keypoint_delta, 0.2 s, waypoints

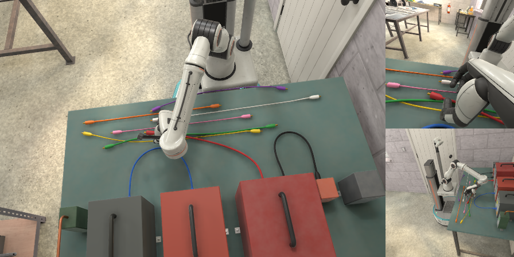R -240 1168 502, -42 91 6, 15 0 99, 18, tips 24 39 155, 24 94 156, 9 62 105, -14 57 94, -30 55 85. Base. Camera 2021, -7 92 40, 100 7 0

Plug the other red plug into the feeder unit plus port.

R481514504502500502499500493t500503500i500497500m500500500r500500499l500500500
